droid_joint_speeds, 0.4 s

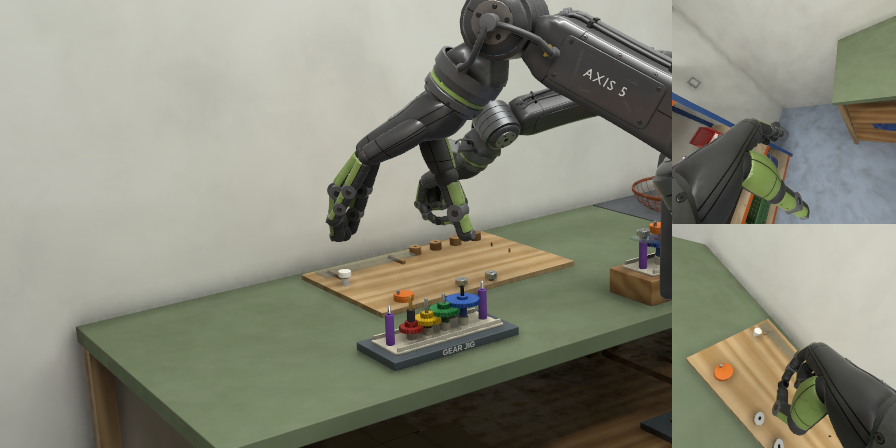R joints 96 72 -106 110 50 -64 73, 512 -385 977, 6 -2 -100, 92 -39 6, 2, tips 18 34 106, 19 57 108, 6 44 66, -10 42 59, -21 41 54. L joints 60 112 -27 110 108 -81 9, 312 474 1224, 0 0 -100, -100 0 0, 96, tips 15 12 123, 21 -106 124, 4 -106 125, -13 -107 122, -28 -104 102. Torso joints 449. Base. Camera 6 1472 1517, 34 -90 -26, -94 -34 -6

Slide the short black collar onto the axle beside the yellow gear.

[0.04, -0.40, -0.06, 0.33, -0.08, -0.28, 0.44, 1.00, 0.000, 0.000, 0.000, 0.000, 0.000, 0.000, 0.000, 0.000, 0.000, 0.000, 0.000, 0.000, 0.000, 0.000, 0.000, -0.01, -0.01, 0.03, -0.01, 0.00, -0.02, 0.00, 0.00, 0.000, 0.000, 0.000, 0.000, 0.000, 0.000, 0.000, 0.000, 0.000, 0.000, 0.000, 0.000, 0.000, 0.000, 0.000, -0.005, 0.000, 0.000, 0.000]
